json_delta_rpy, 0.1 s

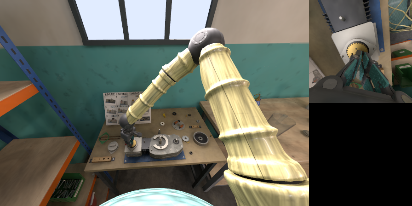R 547 139 926, 7 12 -99, -84 54 0, 7. Camera 137 -7 1577, 79 -6 -61, -7 -100 0

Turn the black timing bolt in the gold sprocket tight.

{"arm": {"position": {"x": 2.0, "y": -1.5, "z": 0.1}, "rotation": {"roll": 0.1, "pitch": 0.1, "yaw": -6.6}, "grip": 0.00}}
